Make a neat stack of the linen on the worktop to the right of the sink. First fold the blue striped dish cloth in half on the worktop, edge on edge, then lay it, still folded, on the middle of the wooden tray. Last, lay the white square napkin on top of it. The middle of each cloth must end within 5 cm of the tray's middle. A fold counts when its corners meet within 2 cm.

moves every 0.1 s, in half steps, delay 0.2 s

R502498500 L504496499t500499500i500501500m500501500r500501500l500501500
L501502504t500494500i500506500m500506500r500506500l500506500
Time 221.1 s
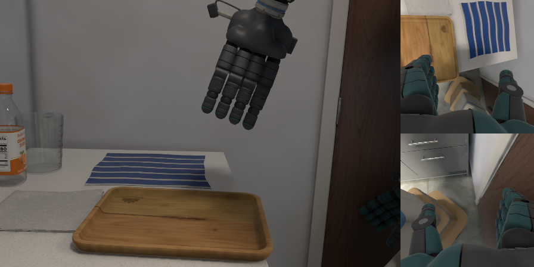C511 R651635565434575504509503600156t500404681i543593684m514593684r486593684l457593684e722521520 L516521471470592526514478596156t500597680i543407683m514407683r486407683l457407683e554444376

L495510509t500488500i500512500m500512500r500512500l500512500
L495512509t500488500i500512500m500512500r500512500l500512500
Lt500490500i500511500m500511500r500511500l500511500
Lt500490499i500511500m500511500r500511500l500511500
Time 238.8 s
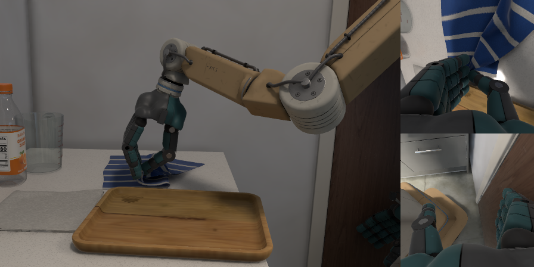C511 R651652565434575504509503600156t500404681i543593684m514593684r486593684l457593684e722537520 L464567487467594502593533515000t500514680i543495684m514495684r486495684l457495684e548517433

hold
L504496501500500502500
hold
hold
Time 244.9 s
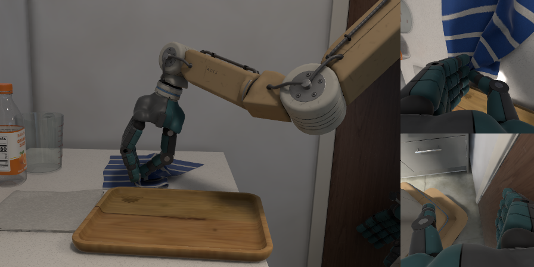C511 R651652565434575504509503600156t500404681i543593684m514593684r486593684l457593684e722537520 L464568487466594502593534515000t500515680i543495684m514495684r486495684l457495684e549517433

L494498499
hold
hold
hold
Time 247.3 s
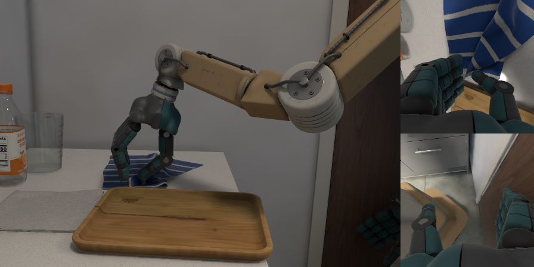C511 R651652565434575504509503600156t500404681i543593684m514593684r486593684l457593684e722537520 L462567487466594502593534515020t500524680i543479683m514479683r486479683l457479683e547516433

L527442537495514495500
L540462559493520493500t500502500i500498500m500498500r500498500l500498500
L550490574493526489500t500503500i500498500m500498500r500498500l500498500
L553502580493530489500i500498500m500498500r500498500l500498500
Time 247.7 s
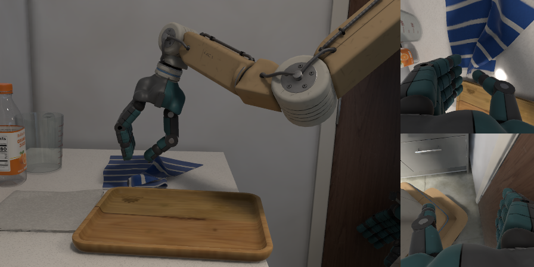C511 R651652565434575504509503600156t500404681i543593684m514593684r486593684l457593684e722537520 L467556494469595503595531505025t500527680i543476683m514476683r486476683l457476683e545514438

L552504578493530489500t500503500i500498500m500498500r500498500l500498500
L552504578495530489500i500498500m500498500r500498500l500498500
L552502578495528491500t500503500i500498500m500498500r500498500l500498500
L555502580495530491500t500502500i500498500m500498500r500498500l500498500
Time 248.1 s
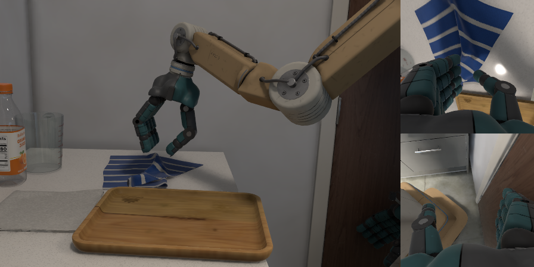C511 R651652565434575504509503600156t500404681i543593684m514593684r486593684l457593684e722537520 L478558512478597504596522481030t500529681i543474683m514474683r486474683l457474683e548517453

L552502576497530490500t500502500i500498500m500498500r500498500l500498500
L552502578497530490500t500502500
L550502574499528490500i500498500m500498500r500498500l500498500
L539500555499522492500
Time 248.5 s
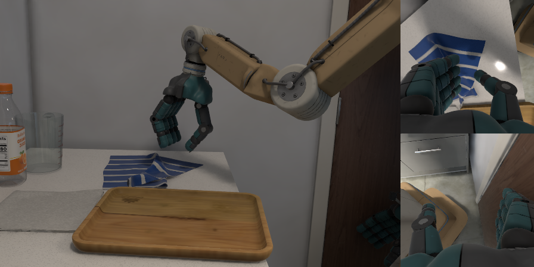C511 R651652565434575504509503600156t500404681i543593684m514593684r486593684l457593684e722537520 L490559530486599505590514458034t500532681i543471684m514471684r486471684l457471684e552517468

L527500537499514496500i500499500m500499500r500499500l500499500
L512498517500506498500
hold
L501498496502500500500
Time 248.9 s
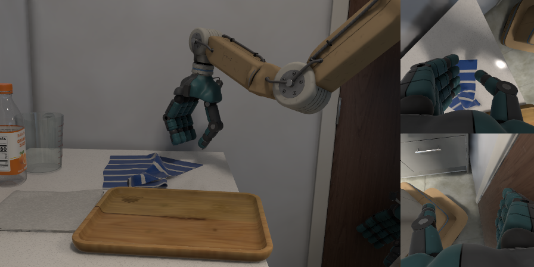C511 R651652566434575504509503600156t500404681i543593684m514593684r486593684l457593684e722537520 L496560539491599505585510448036t500532681i543470684m514470684r486470684l457470684e554516476

L501498496
hold
hold
hold
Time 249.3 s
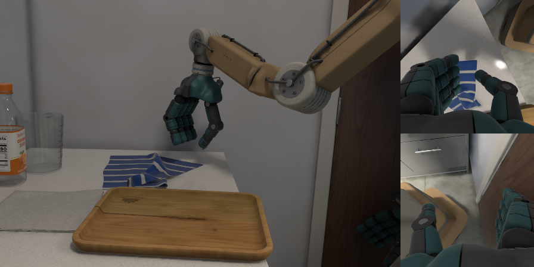C511 R651652566434575504509503600156t500404681i543593684m514593684r486593684l457593684e722537520 L496560539491599505585510448037t500533681i543470684m514470684r486470684l457470684e554516475

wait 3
L498504498
L496514499500500498500t500501500
L492524499498502496500
L490528499498502496500
L490530499498502496500
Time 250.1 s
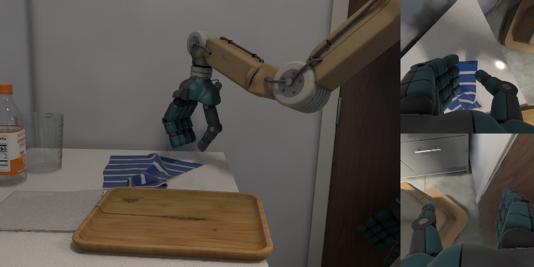C511 R651652566434575504509503600156t500404681i543593684m514593684r486593684l457593684e722537520 L494564539493600504585509447037t500533681i543470684m514470684r486470684l457470684e553515476

L490528501i500499500m500499500r500499500l500499500
L494522501500500498500
L498514498
hold
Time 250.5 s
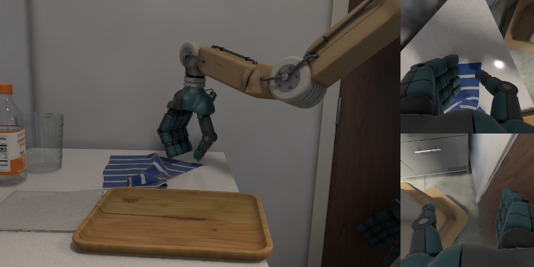C511 R651652566434575504509503600156t500404681i543593684m514593684r486593684l457593684e722537520 L492571539496600503584505447038t500533681i543470684m514470684r486470684l457470684e552513478

L502498498
hold
hold
L502498500
L502502500
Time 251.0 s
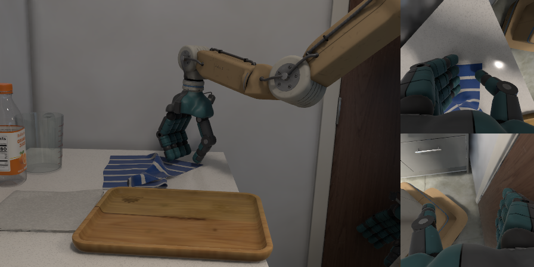C511 R651652565434575504509503600156t500404681i543593684m514593684r486593684l457593684e723537520 L492572539496600503584505447038t500533681i543469684m514469684r486469684l457469684e552513478

L502506500
L502508498
L502508498
L502506498
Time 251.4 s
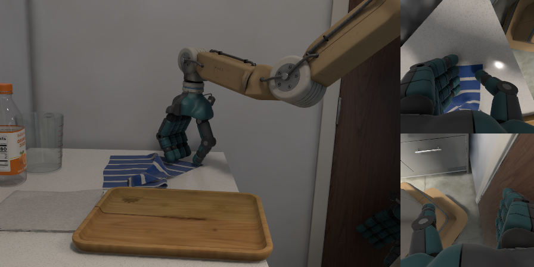C511 R651652566434575504509503600156t500404681i543593684m514593684r486593684l457593684e722537520 L492573539496600503584505447038t500533681i543469684m514469684r486469684l457469684e552513478

L502496498t500501500
hold
hold
hold
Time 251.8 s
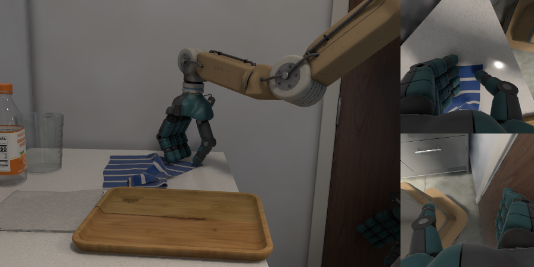C511 R651652566434575504509503600156t500404681i543593684m514593684r486593684l457593684e722537520 L492573539496600503584505447038t500533680i543469684m514469684r486469684l457469684e552513478

hold
hold
Lt500501500
L502498498
L502502498
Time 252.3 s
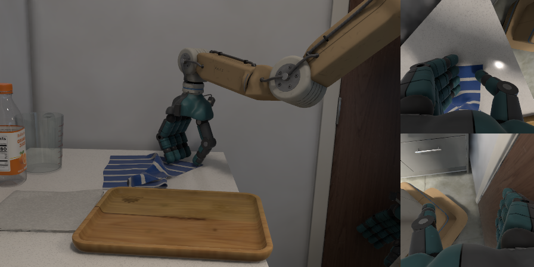C511 R651652566434575504509503600156t500404681i543593684m514593684r486593684l457593684e722537520 L492573539496600503584505447038t500534680i543469684m514469684r486469684l457469684e552513478

L502504498
L502506498
hold
Lt500502500
Lt500501500i500501500m500501500r500501500l500501500
Lt500495499i500503499m500503499r500503499l500503499
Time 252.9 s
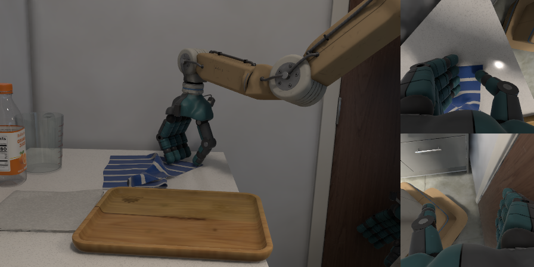C511 R651652566434575504509503600156t500404681i543593684m514593684r486593684l457593684e722537520 L492574539496600503584505447038t500534680i543469684m514469684r486469684l457469684e552513479

Lt500499501i500503500m500503500r500503500l500503500
L502504498502500504500t500497501i500505500m500505500r500505500l500505500
Lt500497501
Lt500496500i500505500m500505500r500505500l500505500
Lt500496500i500505500m500505500r500505500l500505500
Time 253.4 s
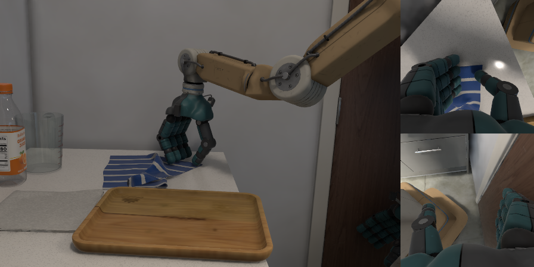C511 R651652566434575504509503600156t500404681i543593684m514593684r486593684l457593684e722537520 L492574539495600503584506447032t500531680i543474683m514474683r486474683l457474683e552513478

Lt500496500i500505500m500505500r500505500l500505500
L502504498501500504500t500491501i500505500m500505500r500505500l500505500
Li500505500m500505500r500505500l500505500
L503504496502500502500t500491501i500505500m500505500r500505500l500505500
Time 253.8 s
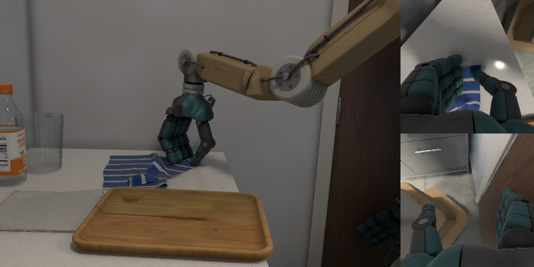C511 R651652566434575504509503600156t500404681i543593684m514593684r486593684l457593684e722537520 L492574539494600503584506446021t500527680i543480683m514480683r486480683l457480683e553514478

L501504496502500502500t500496500i500505500m500505500r500505500l500505500
L501506496t500496500i500505500m500505500r500505500l500505500
L501506496500500502500t500496500i500505500m500505500r500505500l500505500
Li500505500m500505500r500505500l500505500
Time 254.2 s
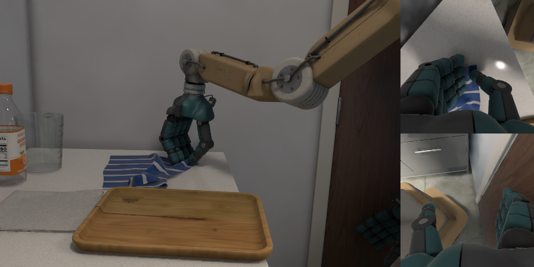C511 R651652566434575504509503600156t500404681i543593684m514593684r486593684l457593684e722537520 L492574539494600504584508446008t500519680i543485683m514485683r486485683l457485683e553514477

Lt500497501i500505500m500505500r500505500l500505500
Lt500497501i500505500m500505500r500505500l500505500
Lt500497501i500505500m500505500r500505500l500505500
Lt500497501i500505500m500505500r500505500l500505500
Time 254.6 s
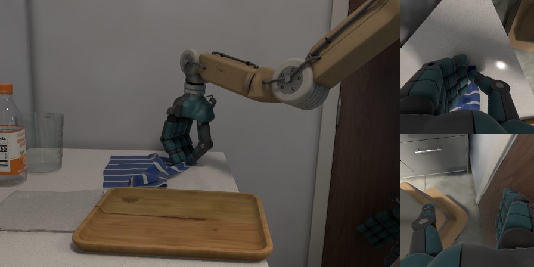C511 R651652566434575504509503600156t500404681i543593684m514593684r486593684l457593684e722537520 L492574539493600504584508446000t500514680i543491683m514491683r486491683l457491683e553514477

Lt500501501i500501500m500501500r500501500l500501500
Lt500493497i500504498m500504498r500504498l500504498
Lt500486494i500507497m500507497r500507497l500507497
L502500498502498502500t500484493i500508497m500508497r500508497l500508497
L498490500504496503500t500486494i500507497m500507497r500507497l500507497
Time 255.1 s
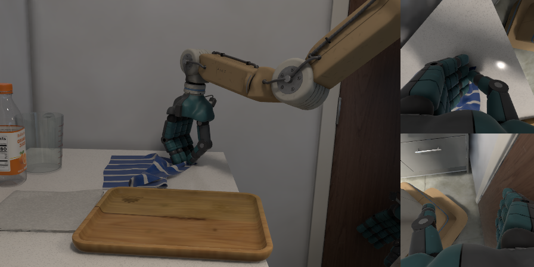C511 R651652566434575504509503600156t500404681i543593684m514593684r486593684l457593684e722537520 L492574539493600504584508446000t500513680i543493684m514493684r486493684l457493684e553514477

L492476503505494505500t500487494
L489462505507492507500t500488495i500506498m500506498r500506498l500505498
L491462505509494507500i500505498m500505498r500505498
L495472505507496505500t500489496
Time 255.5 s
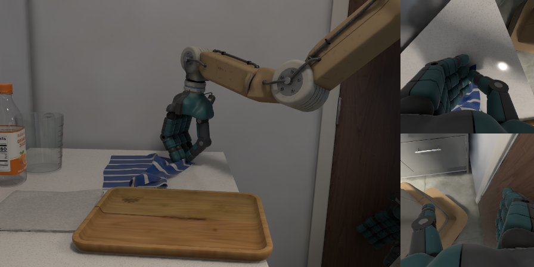C511 R651652566434575504509503600156t500404681i543593684m514593684r486593684l457593684e722537520 L490570541489599508586513450000t500513680i543494684m514494684r486494684l457494684e553515476

L496484502502496504500
L498490500t500490496
hold
hold
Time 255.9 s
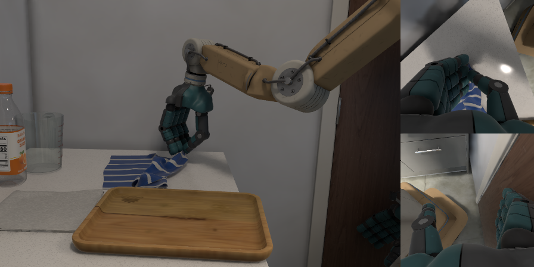C511 R651652565434575504509503600156t500404681i543593684m514593684r486593684l457593684e723537520 L488566542486599510587517453000t500513680i543494684m514494684r486494684l457494684e553515475

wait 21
L502496498502500500500
L496490501504496503500
L488482502507488507500
L480472503513482510500
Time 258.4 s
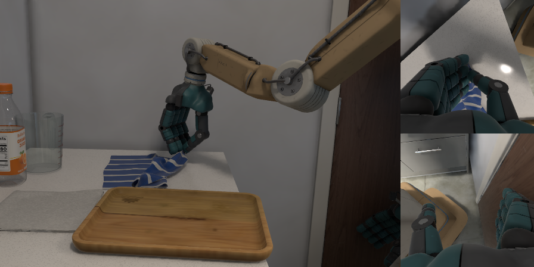C511 R651652566434575504509503600156t500404681i543593684m514593684r486593684l457593684e722537520 L488566542486598511587518454000t500513680i543494684m514494684r486494684l457494684e553516475

L474466503518478512500
L470466504518476512500
L467468506518476512500
L463476507518476512500
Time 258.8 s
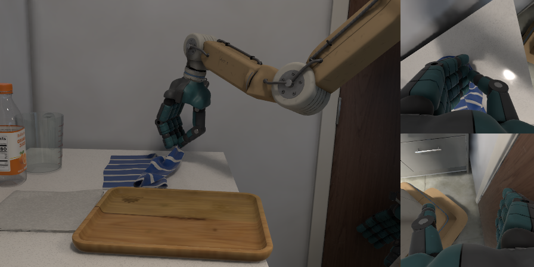C511 R651652565434575504509503600156t500404681i543593684m514593684r486593684l457593684e722537520 L483560543476595519591529469000t500513680i543494684m514494684r486494684l457494684e553517471

L457482508519476510500
L453488508519476510500
L449492509519474510500
L451502508519474508500
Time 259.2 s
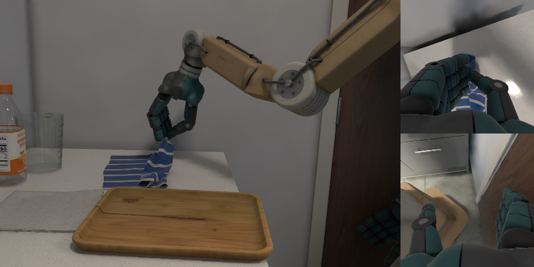C511 R651652566434575504509503600156t500404681i543593684m514593684r486593684l457593684e722537520 L473556545465590526592538491000t500513680i543494684m514494684r486494684l457494684e551516469

L453510508519476506500
L461518507517480504500
L467524506514482502500
L472532506512484500500
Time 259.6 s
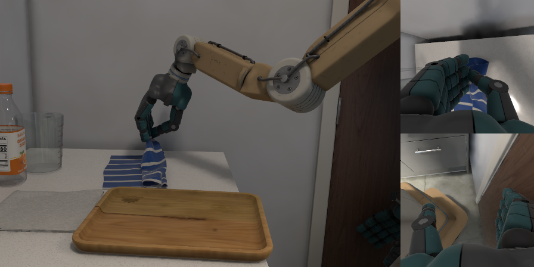C511 R651652566434575504509503600156t500404681i543593684m514593684r486593684l457593684e722537520 L462558547456585530590541514000t500513680i543494684m514494684r486494684l457494684e549514470

L479534507510486501500
L487524506506490501500
L492514503504494499500
L498506500
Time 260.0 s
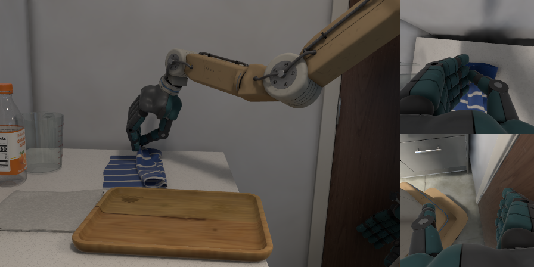C511 R651652565434575504509503600156t500404681i543593684m514593684r486593684l457593684e723537520 L455565549453582532588539528000t500513680i543494684m514494684r486494684l457494684e548512473

hold
hold
hold
hold
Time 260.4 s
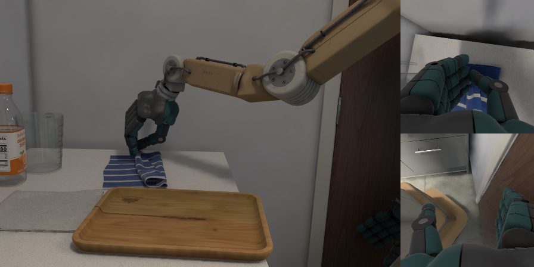C511 R651652565434575504509503600156t500404681i543593684m514593684r486593684l457593684e723537520 L454567549453582532587538530000t500513680i543494684m514494684r486494684l457494684e548511473

hold
hold
hold
L504494499
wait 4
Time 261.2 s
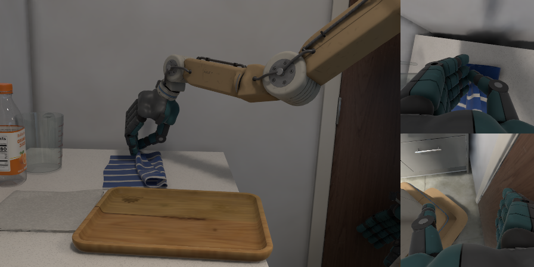C511 R651652565434575504509503600156t500404681i543593684m514593684r486593684l457593684e722537520 L454567549453582532587538530000t500513680i543494684m514494684r486494684l457494684e548511473

L502496500
hold
hold
hold
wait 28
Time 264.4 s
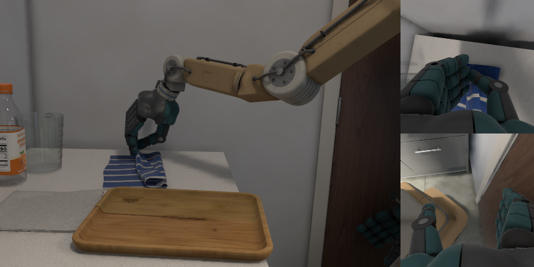C511 R651652565434575504509503600156t500404681i543593684m514593684r486593684l457593684e723537520 L454567550453582532587538530000t500513680i543494684m514494684r486494684l457494684e548511474

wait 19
L498498498
L492500497
L491498495
L494498497
L498498498500500502500
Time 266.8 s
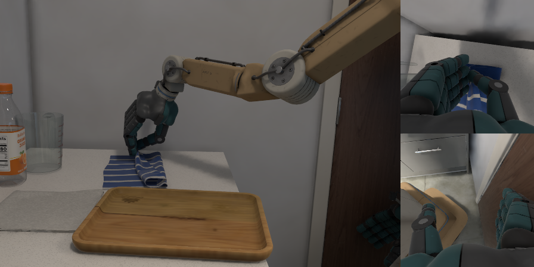C511 R651652565434575504509503600156t500404681i543593684m514593684r486593684l457593684e723537520 L453567549453582532587538530000t500513680i543494684m514494684r486494684l457494684e547510474

L502496498
hold
hold
hold
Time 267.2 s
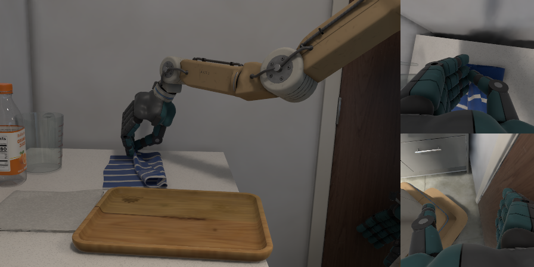C511 R651652565434575504509503600156t500404681i543593684m514593684r486593684l457593684e723537520 L452567549452582532587539530000t500513680i543494684m514494684r486494684l457494684e547510474

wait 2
Lt500491496i500504498m500504498r500504498l500504498
Lt500495498i500500499m500500499r500500499l500500499
Lt500502499i500493499m500493499r500493499l500493499
Lt500507500i500489500m500492499r500492499l500489500
Lt500509501m500491500r500490500
Lt500507501
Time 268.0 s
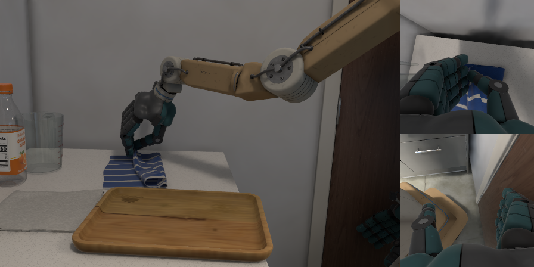C511 R651652565434575504509503600156t500404681i543593684m514593684r486593684l457593684e723537520 L452567549452582532587539530000t500514679i543489683m514489683r486489683l457489683e547510474

Lr500497500
Lm500499500r500499500
Lt500503500i500497500m500497500r500497500l500497500
Lt500504500i500496500m500496500r500496500l500496500
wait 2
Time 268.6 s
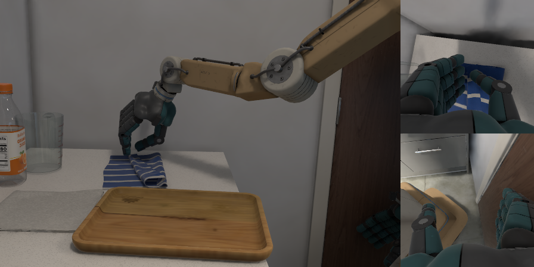C511 R651652565434575504509503600156t500404681i543593684m514593684r486593684l457593684e723537520 L452567549452582532587539530014t500521680i543482684m514482684r486482684l457482684e547510474

hold
hold
L502476498t500502500i500499500m500499500r500499500l500499500
L505454495i500498500m500498500r500498500l500498500
L516438484496500497500t500502500
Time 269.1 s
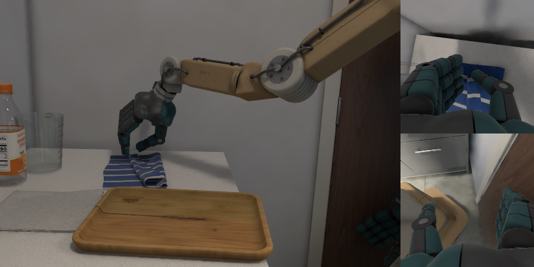C511 R651652565434575504509503600156t500404681i543593684m514593684r486593684l457593684e723537520 L452566549452582532587539530019t500524680i543479684m514479684r486479684l457479684e546510474

L528440466491500493500t500501500i500499500m500499500r500499500l500499500
L540456449489502489500
L552482433486504486500t500499500i500501500m500501500r500501500l500501500
L557498426486504482500
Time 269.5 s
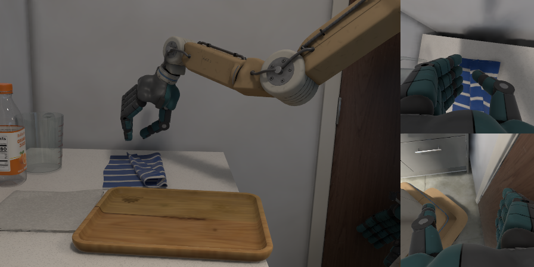C511 R651652565434575504509503600156t500404681i543593684m514593684r486593684l457593684e723537520 L457554542456585528589537528022t500526680i543477684m514477684r486477684l457477684e546512468

L557500424484504482500
L555502428484504482500t500497499i500501499m500501499r500501499l500501499
L558506430481502480500t500498500i500502500m500502500r500502500l500502500
L558510430481502478500t500497499
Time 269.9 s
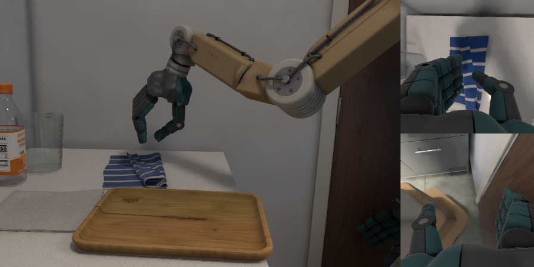C511 R651652565434575504509503600156t500404681i543593684m514593684r486593684l457593684e722537520 L470555526467592519593529521020t500525680i543478683m514478683r486478683l457478683e547516457

L558512430481502478500t500498500
L560516430481502478500
L558516434481502480500t500495498i500502499m500502499r500502499l500502499
L544510448484502484500t500499500i500501500m500501500r500501500l500501500
